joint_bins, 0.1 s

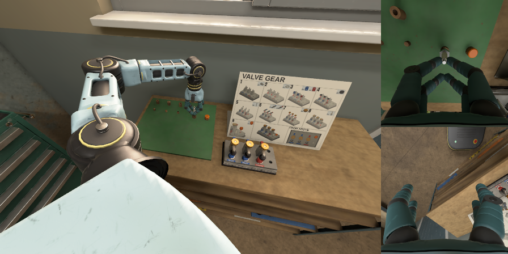R joints -5 135 22 118 -44 80 125, 376 -262 305, 0 0 -100, 0 100 0, 112, tips 19 -66 131, 19 66 131, -19 66 131, -19 -66 131. L joints 79 81 -88 97 -93 82 -32, 438 449 81, 0 0 -100, 67 -75 0, 5, tips 19 10 131, 19 -11 131, -19 -6 130, -19 6 130. Torso joints 691. Base. Head 51 50. Camera 101 61 566, 40 50 -77, 78 -63 0

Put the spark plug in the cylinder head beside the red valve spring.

128 128 128 128 128 128 128 255 128 128 128 128 128 128 128 128 128 128 128 128 131 124 131 132 129 135 150 0 128 127 128 128 129 127 128 129 127 128 127 127 128 128 128 128 128 128
